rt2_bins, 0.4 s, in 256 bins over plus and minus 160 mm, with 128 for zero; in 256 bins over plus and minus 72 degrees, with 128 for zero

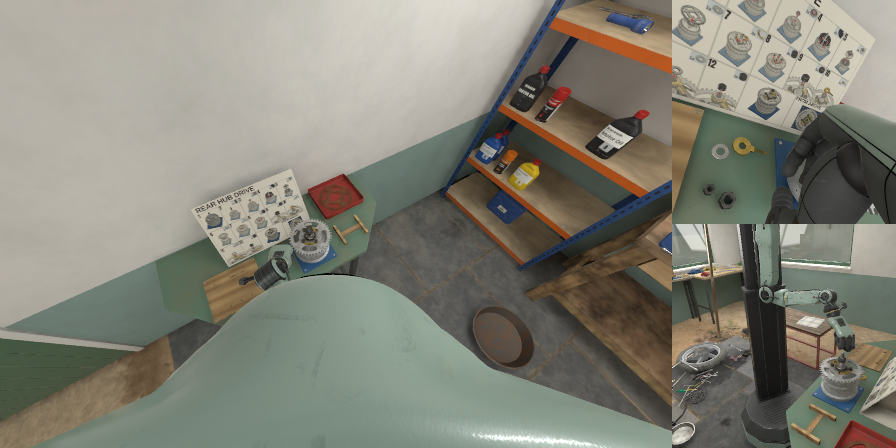R 452 185 125, -2 -2 -100, 100 2 -2, 5, tips 22 39 129, 24 73 131, 8 52 89, -13 49 79. Base. Head -3 58. Camera 99 -4 992, 53 -3 -85, -5 -100 0

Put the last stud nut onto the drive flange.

0 128 156 88 128 126 165 245 128 128 128 128 128 128 128 128 128 128 128 128 128 128 128 128 128
